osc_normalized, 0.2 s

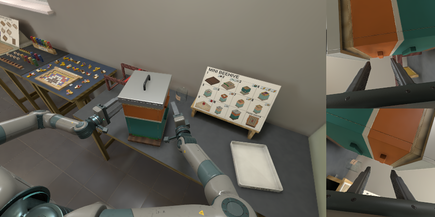R 732 -325 278, 84 53 -11, -1 23 97, 60. L 669 -10 269, 98 -20 0, 0 -1 -100, 60. Base. Camera 128 -499 902, 66 26 -71, 38 -92 1

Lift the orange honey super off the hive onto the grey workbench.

[-0.013, 0.020, -0.024, 0.153, 0.022, -0.005, 0.06, 0.000, 0.000, 0.000, 0.000, 0.000, 0.000, 0.06, 0.000, 0.000, 0.000]
